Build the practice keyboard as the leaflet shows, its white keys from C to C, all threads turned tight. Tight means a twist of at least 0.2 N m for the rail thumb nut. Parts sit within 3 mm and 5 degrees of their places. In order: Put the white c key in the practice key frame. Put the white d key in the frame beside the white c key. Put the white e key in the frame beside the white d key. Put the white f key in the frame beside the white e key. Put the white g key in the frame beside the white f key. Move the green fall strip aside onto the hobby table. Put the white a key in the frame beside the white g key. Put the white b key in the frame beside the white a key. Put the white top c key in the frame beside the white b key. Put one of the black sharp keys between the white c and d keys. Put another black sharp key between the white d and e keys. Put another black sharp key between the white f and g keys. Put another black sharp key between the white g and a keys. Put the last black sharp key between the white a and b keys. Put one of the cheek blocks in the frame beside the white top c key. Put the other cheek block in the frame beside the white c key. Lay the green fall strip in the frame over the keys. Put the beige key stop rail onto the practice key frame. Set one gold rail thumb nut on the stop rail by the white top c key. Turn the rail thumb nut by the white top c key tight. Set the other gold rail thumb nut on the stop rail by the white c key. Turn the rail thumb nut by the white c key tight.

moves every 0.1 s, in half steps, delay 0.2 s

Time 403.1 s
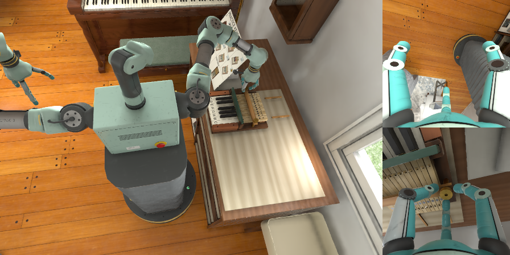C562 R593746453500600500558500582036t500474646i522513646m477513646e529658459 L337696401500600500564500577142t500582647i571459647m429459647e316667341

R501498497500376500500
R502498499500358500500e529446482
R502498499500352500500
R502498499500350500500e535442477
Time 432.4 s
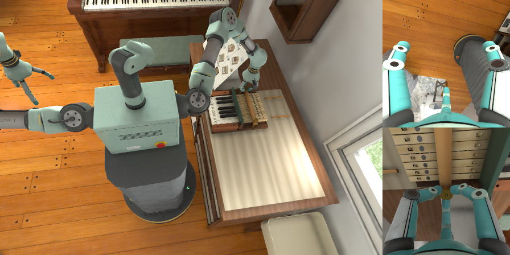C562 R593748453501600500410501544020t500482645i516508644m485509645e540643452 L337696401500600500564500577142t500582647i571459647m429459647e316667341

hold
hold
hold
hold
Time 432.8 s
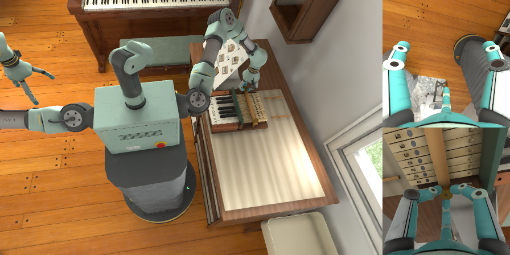C562 R593748453500600500416500554020t500482645i516508644m485509645e539644453 L337696401500600500564500577142t500582647i571459647m429459647e316667341

hold
hold
R499492498t499521488i472490482m526479477
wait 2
R497492499500512500500
R497492499502522499500e490502503
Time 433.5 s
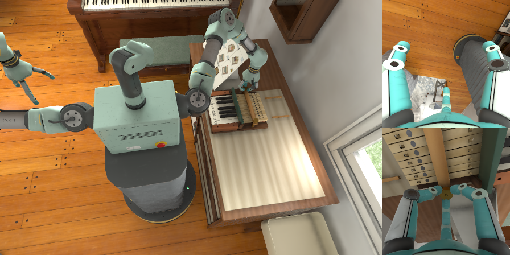C562 R593748453500600500416500554020t500482645i516508644m485508645e539644453 L337696401500600500564500577142t500582647i571459647m429459647e316667341

R497492499502532499500e487506506
R497492499502534499500e487508506
R497492499500528500500e487508506
hold
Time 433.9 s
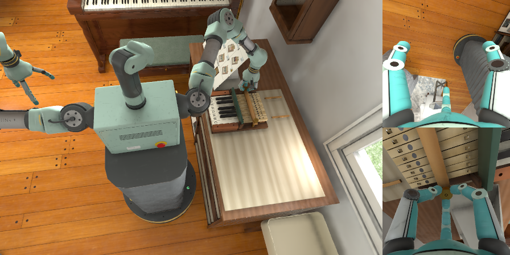C562 R593748453500600500422500562020t500482645i516508644m485508645e538644453 L338696401500600500564500577142t500582647i571459647m429459647e316667341

R497492499500508500500t499522488i472491483m527478477
hold
hold
R497492499500514500500
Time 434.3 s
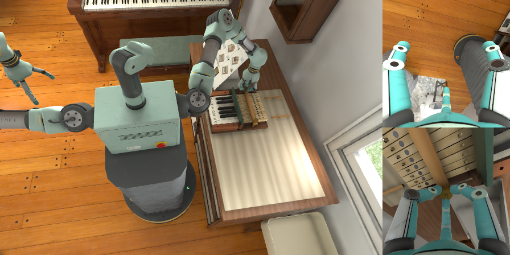C562 R593748453500600500428500569020t500482645i516508644m485508645e537646454 L338696401500600500564500577142t500582647i571459647m429459647e316667341

R497492499500526500500
R497492499500526500500
hold
Rt499522487i472493483m526478476
hold
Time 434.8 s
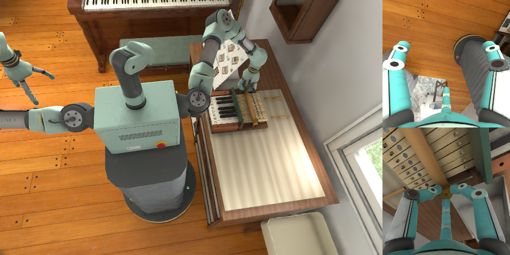C562 R593748453500600499434501575020t500482645i516507644m485508645e536647455 L338696401500600500564500577142t500582647i571459647m429459647e316667341

hold
Rt499517491i478494488m521482483
Rt500506498i492498497m507493496
Rt500499500i501500500m499500500
R498492497t500498500i501501500m498501500
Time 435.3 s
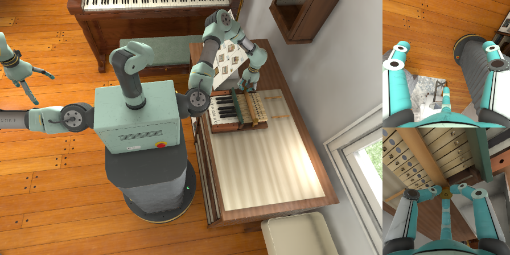C562 R593748453500600499436501577021t500481645i517507644m485508645e536647455 L338696401500600500564500577142t500582647i571459647m429459647e316667341

Rt500498500i502503500m497501500
Rt500497499i503503500m497502500
R501498497t500495500i504504501m494504500
Ri504504502m495504501
